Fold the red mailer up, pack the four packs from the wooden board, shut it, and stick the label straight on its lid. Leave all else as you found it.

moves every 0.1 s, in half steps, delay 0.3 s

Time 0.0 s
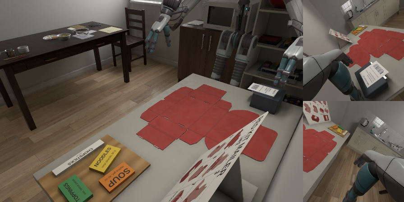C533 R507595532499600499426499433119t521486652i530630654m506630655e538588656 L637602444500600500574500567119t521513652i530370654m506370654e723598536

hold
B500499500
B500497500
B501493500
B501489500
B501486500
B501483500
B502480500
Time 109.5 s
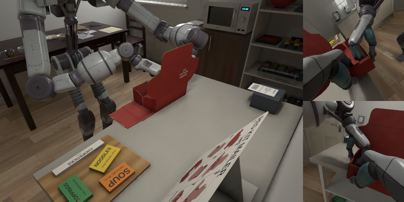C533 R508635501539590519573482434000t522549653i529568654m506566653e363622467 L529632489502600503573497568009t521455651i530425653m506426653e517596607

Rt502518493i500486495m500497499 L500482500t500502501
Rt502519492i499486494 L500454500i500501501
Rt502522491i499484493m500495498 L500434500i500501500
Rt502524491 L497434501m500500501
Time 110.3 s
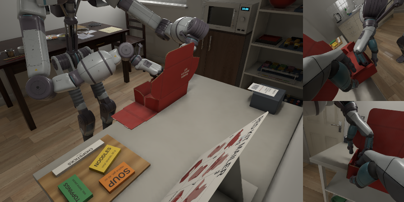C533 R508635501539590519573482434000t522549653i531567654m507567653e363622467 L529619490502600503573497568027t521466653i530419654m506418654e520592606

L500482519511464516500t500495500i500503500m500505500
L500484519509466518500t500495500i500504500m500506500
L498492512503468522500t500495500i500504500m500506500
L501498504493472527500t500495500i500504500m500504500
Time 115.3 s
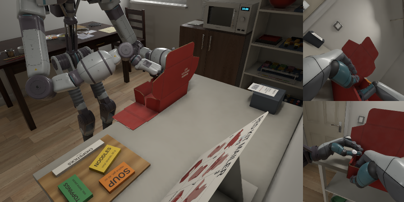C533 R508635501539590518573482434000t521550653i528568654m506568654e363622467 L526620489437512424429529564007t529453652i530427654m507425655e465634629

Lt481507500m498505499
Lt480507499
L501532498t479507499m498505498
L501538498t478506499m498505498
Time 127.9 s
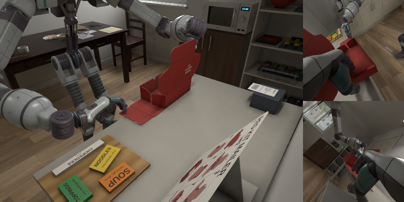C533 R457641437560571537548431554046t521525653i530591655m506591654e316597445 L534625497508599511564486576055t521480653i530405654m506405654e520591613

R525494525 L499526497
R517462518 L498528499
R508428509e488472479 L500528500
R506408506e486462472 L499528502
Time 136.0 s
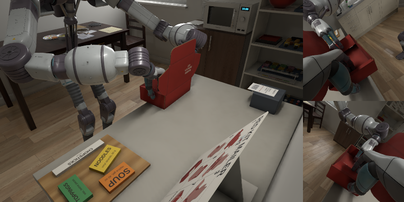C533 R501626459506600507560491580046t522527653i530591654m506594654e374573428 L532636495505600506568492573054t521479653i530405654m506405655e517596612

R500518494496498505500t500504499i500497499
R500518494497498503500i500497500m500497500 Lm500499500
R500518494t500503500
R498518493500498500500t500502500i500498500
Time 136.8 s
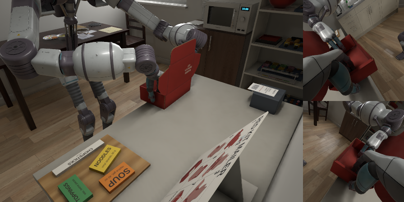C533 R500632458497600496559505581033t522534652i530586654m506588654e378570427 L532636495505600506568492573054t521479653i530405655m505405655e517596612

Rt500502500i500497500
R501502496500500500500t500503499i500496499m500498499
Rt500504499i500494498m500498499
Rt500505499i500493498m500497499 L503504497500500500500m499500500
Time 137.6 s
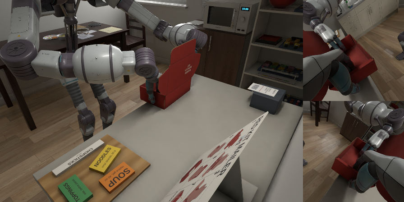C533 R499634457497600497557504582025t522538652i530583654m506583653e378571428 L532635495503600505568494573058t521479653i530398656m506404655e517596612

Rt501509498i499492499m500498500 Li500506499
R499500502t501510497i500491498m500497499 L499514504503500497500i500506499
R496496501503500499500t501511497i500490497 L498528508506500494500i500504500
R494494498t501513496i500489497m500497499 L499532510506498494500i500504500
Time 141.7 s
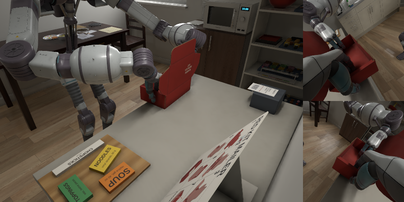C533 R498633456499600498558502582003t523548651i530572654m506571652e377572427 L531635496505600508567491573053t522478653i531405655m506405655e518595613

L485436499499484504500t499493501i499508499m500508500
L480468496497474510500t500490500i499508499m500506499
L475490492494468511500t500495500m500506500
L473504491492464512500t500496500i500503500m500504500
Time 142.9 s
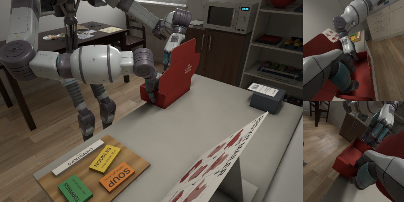C533 R499633456499600498557502582003t523548652i531572654m506570652e377572428 L517611495492600498524504597033t521469653i530415654m506415655e515598624

L471506493492462512500
L471504493491462510500
L471504493491462510500
L471504493492462510500
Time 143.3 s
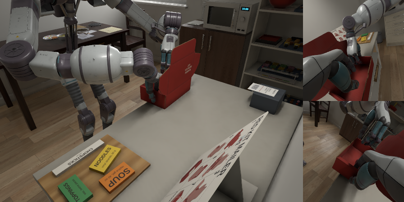C533 R499633456499600498557502582003t523548652i531572654m506570652e377572428 L511611493486598488496511599032t522468653i530415654m506416655e509604629

L470504490492462510500
L470508490492462510500
L471510491491462510500
L476516490492462510500
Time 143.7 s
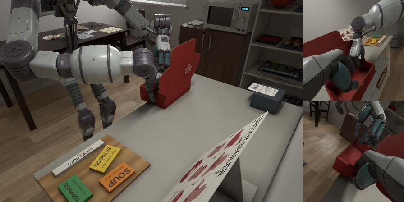C533 R499633456499600498557502582003t523548652i531572654m506570652e377572428 L504611492484596478469516594032t522468653i530415654m506416655e500612631

L478522489492462510500
L481530487492462510500
L485538487493464508500t500499500m500501500
L485552482496474507500t500496500i500504500m500504500
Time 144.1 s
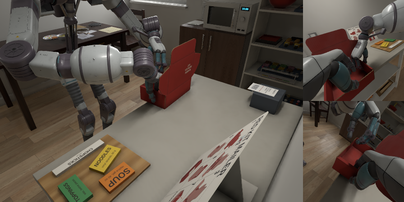C533 R499633456499600498557502582003t523548652i531572654m506570652e377572428 L498612490484593468443518580032t522468653i530415654m506416655e488622630

L483566475t500495500m500505500
L483572474t500495500i500505500m500505500
L483568474t500496500i500505500m500505500
L483556474t499500500i500501500m500501500
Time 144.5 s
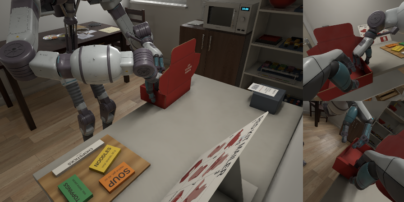C533 R499633456499600498557502582003t523548652i531572654m506570652e377572428 L494619487486590459425517564030t522467653i530416654m506417655e472631627

L482542471t500492498i500505499m500503499
L477526467t500499500i500502500m500501500
L476514465t500495499i500503499m500502499e484508472
L481508473t500503501i500498501m500500501e490506478
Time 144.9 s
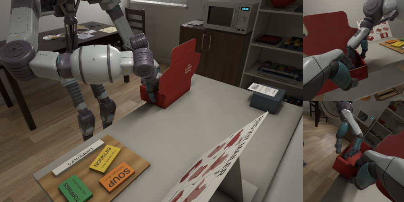C533 R499633456499600498557502582003t523548652i531572654m506570652e377572428 L490631482487590459424517563019t522462653i530422655m506423655e465635626

L494504485i500499500m500499500e497502491
Lt500502501e498502499
L501504496i501499501
Li501498501
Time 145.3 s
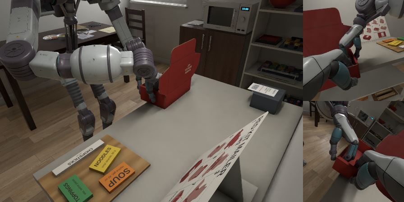C533 R499633456499600498557502582003t523548652i531572654m506570652e377572428 L485635476487590459424517563014t522459653i529425654m506424654e461636621

hold
Lt500498500
R500528500t502527489i499481493m500494498 Lt500495500i500502501m500504500
R500524500 Lt500494499i500503500m500505500
R500522500t502526490i498482493 Lt500494499i500504500
R500520500t502525490 Lt500495500i500506500m500505500
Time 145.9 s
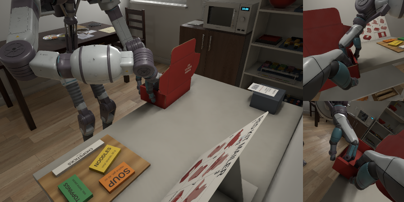C533 R499633456499600498557502582003t523548652i531572654m506570652e377572428 L485635476487590459424517563015t522460654i530425654m506423654e461636620

R500518500 Lm500505500
R501514498t502523491i500484494m501495498 Lt500497500i500506500m500505500
Rt501510497i500493498m500498499 Lt500496500i501506499m500505500
Rt501500500i501500500m500499500 Lt500493498i500507498m500502499
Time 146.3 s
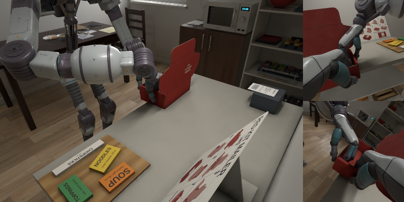C533 R499632456498600498557503582003t522547652i529571654m506571653e377572428 L485635476487590459424517563005t522453653i529428655m506428654e461637620

Rt500499500i500501500m499500500 Lt502482493i500513494m500504497
Rm500501500 Lt503472487i499519491m501507495
Rt500500499i500501500 Li499520491m501508495
R498506499t500499500i500502500m500502500 Lt503473488m501508496
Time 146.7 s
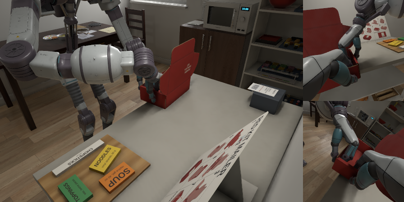C533 R499632456498600498557503582005t522546652i530572654m506571653e377572428 L485635475487590459424517563000t522452654i530431656m506433655e461637620

Rt500494500i500506500m500507500 Lt502477491i500517493m500507497
Rt499489501i500509500m500511501 Lt502482493i501514495m500505498
Rm500509501
Rt499495501i500503500m500503501 Lt502479492i500516494m501506497
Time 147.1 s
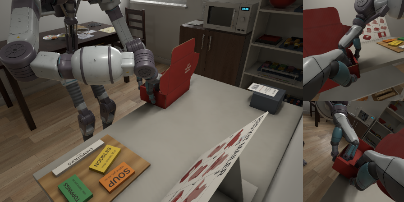C533 R499634456498600498557503582009t522545652i530574654m506573653e377572428 L485635475487590459424517563000t522450652i528432655m506433653e461637620

Lt502476490i499518492m501507496
Lt502473489i499519492m500508496
R499482502 Lt502473488
R501454503
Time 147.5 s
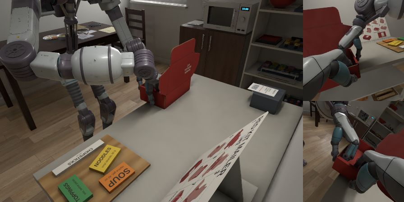C533 R499634456498600498557503582028t521535653i530582654m506583654e377572428 L485635475487590459424517563000t522450653i530432655m506433654e461637620

R503432503e502466486 Lm501509496
R503432503501502503500
R499442502504512506500
R494456500511526510500
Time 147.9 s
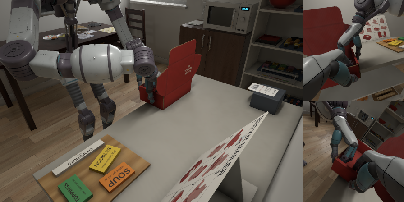C533 R499630456498600498557503582027t521535653i530582654m506582654e377570427 L485635475487590459424517563000t523450653i532433655m505433654e461637620

R486466498515534513500
R480474496514536515500t500502500i500501500
R480480498515534513500t500506500i500497500m500496500 Lt501477490i497516493m500508496
R481484500517534512500t500506500i500494500 Lt500481493i497513495m500507497
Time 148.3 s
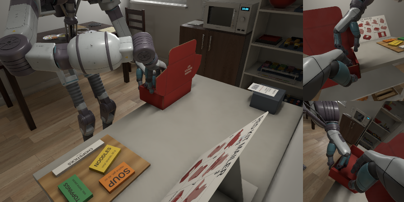C533 R498616457493600503566502575027t521534653i530582654m506581654e375564424 L485635475487590459424517563000t523450653i532433655m506432654e461637620

R488490498523530506500t500506500m500495500e464504495
R496498499528526499500t500504500i500496500m500495500 Lt502479492i499515494
R499506496532524493500i500496500 Lt502477491m501508496
R501508498532524492500t500505499i500498500m500499500 Lt502481493i500513495m501507497
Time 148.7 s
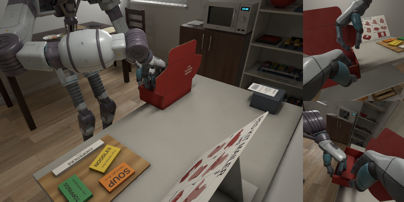C533 R494612457487598515581502559020t521539653i530579654m506579654e370564423 L485635475487590459424517563000t522450653i530433655m506432654e461637620

R501506496533526490500t500501500i500501500
R501506498533526490500t500499500i500499500m500499500 Lt502480492i500514494
R500508500532524492500t500498500 Lt501481493
R500508500532524492500
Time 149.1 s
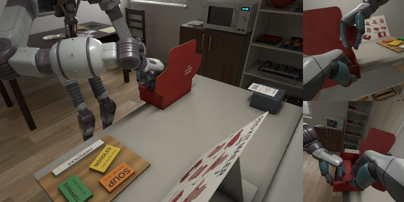C533 R494612457494593537590489542011t521543653i530574654m506574654e363569424 L485635475487590459424517563000t522450653i530433655m506432654e461637620

R501508498532524492500 Li499513495
R501510498533524490500
R500510500531524489500
R500512500530526491500e460542525
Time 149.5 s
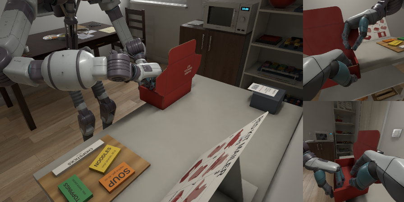C533 R495612458508582557594476522010t521543653i530573654m506573654e354577427 L485635475487590459424517563000t522450653i531433655m506432654e461637620

R502510501532526492500e464540526 Lt501480492i498514494m500507496
R502510501532524492500 Li498513494
R502512501533524490500 Lt501481493
R502510501533524490500 Lt502481493i500513495
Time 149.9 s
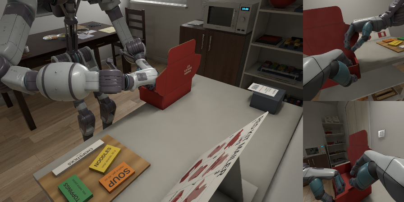C533 R496613458524567570594467499010t521543653i530573654m506573654e346586432 L485635475487590459424517563000t522450653i531433655m506432654e461637620

R501512503532524492500
R503510503532524492500 Lt502480493i500514495
R505512504532526492500 Lt501481493
R505514504533526490500
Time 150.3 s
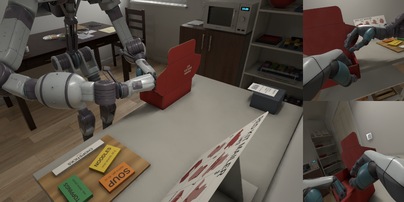C533 R497614458541548578590464475010t521543653i530573654m506573654e340596439 L485635475486590459424517563000t522450653i529433655m506432654e461636620

R506514506533524490500 Lt501480492
R508514507532524492500 Lt501481493
R507508504523518493500 Lt502479491i499515493m501508496
Re496520524 Lt501481493i499514495m500507497
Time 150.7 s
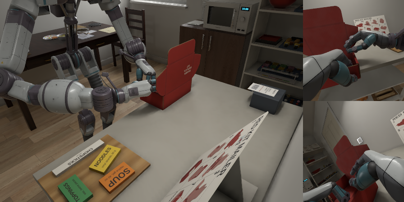C533 R498615459557527578581467452010t521543653i530573654m506573654e335607450 L485635475486590459424517563000t522450653i530433655m506432654e461636620

R502500501503502499500
hold
R500502500
R497506497500504500500 Lt502480492i499514494m501508496
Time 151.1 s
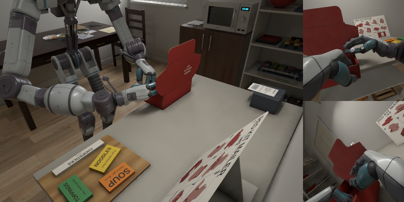C533 R500616459567512574573472438010t521543653i530573654m506573654e334616460 L485635475486590459424517563000t522450653i530432655m506432654e461637620

R493512496500510500500
R493518496500510500500 Lt502477491i499516493
R496518499 Lt502476490i499517493m501509496
R500520500 Lt501481493i499514495m501507497
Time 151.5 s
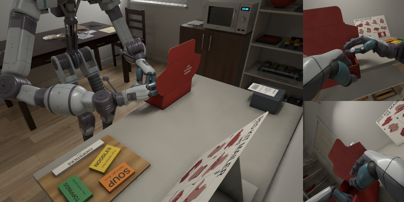C533 R500617459567512573573472437010t521543653i530573654m506573654e334617460 L485635475487590459424517563000t522450653i530433655m505432654e461637620

R500524500 Li498514494
R500528500t495498500
R500532500t493497501 Lt502479492i499516493m500508496
R500534500t491496501 Lt503476490i500517492m500509495
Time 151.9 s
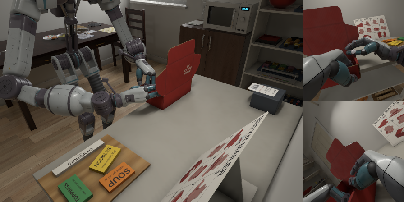C533 R499619458571511570570472434009t525544653i530573654m506573654e332619463 L485635475487590459424517563000t522450653i531433655m506432654e461636620

Rt488495501m499498500 Lt503474489i500519492m500510495
Rt486494500m499497499 Lt503474488i499520491
R503528497t484493501m499496499 Lm501511495
Rt483492500
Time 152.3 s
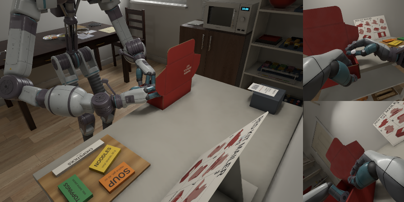C533 R498620459570512570570471435007t529547653i530573654m507575655e333620465 L485635476487590459424517563000t522450653i530432655m506432654e461636620

Rt481491500m498495498
Rt480492499 Lt502473488
R501512498t478491499 Lt503470486i498523489m501512494
R499488497t478491499i500501500 Lt503469486
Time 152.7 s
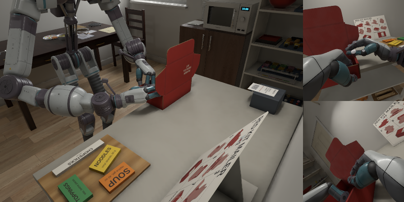C533 R498620459570513570570471435008t529546653i530573654m507575655e333620464 L485635476487590459424517563000t522449652i531432655m506432654e461637620

R492470491502498501500t479486499i500504500m499501499 Lm501513493
R482458484498496499500t483483499i500508500m499508500e480466464
R478460482487488502500t492485499m499511501e485450449 Li503521491
R482472486477480505500t508496501m499510501e495438437
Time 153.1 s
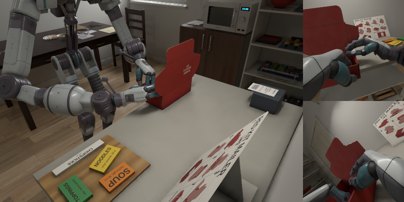C533 R498619459570513570570472434009t520543653i530573654m505572654e332618462 L484635476487590459424517563000t521449652i526433654m506432654e461637620

R487484489470476509500t515505501m501506500
R489490490469476511500t514507501m502502500 Lt505476490i504517493m500510495
R487488487469476511500t508506500 Lt505478492i504516494m500509496
R487490487469474511500m501499501
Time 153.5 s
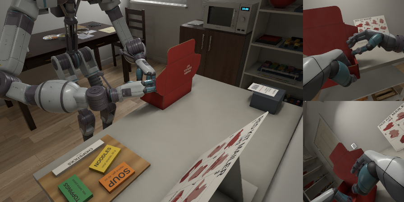C533 R494612456565520573575469442034t507527652i530581654m504581654e329608452 L485635475487590459424517563000t520449652i525433654m506432654e461637620

R489490488467474510500 L504502487
R492492487467474510500m500499500 L512502470
R492494485469476511500m500499500 L518502457t503477490i500517493m501509495
R495496482468476513500e529444461 L519502454t503478491
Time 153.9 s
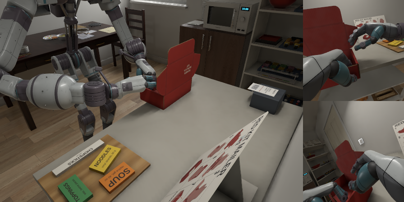C533 R491610454550541576586464463028t521534653i530581654m506583654e331595440 L485635475487590459424517563000t521450653i528432655m506432654e461637620

R495494484467476512500e533446464 L519502456t503475489i500519492m501509495
R497494484467476510500e537452470 L519502456t502478491i501517493m500508496
R499498485469476511500e538458474 L518504457t503475489i501519492
R499496485469474511500 L519504456t503472488i501521491m500510495
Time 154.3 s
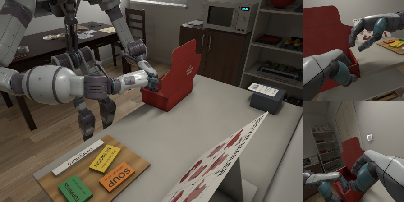C533 R489609451531563571593466490027t521534653i530581654m506582655e337582430 L488635467486590459424517563000t522450653i528432655m506433654e463636610

R499498485469474511500 L512502468t502475489i499519492m501510495
R499498485469476511500 L507502484i498518492m501509495
R498498487467476510500 Lt500489496i498508497m501504498
R497496489467476510500 L499502502t501500500i501500500m499500500
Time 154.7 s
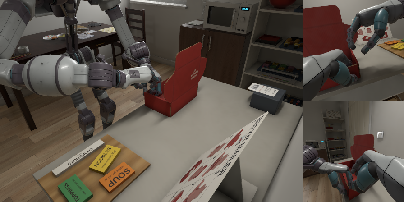C533 R488609448516578561595472510027t521534653i530581654m506582655e343576426 L492635459486590460424517563000t523450653i531432655m505433654e465635604

R497496489469476511500 Lt500501500i501499500
R498498487469476511500 Li501499500m500500499
R498498487469476511500 Lt500501500m500499500
R497498489469476511500e537462489 Lt500501500i500498500m501498500
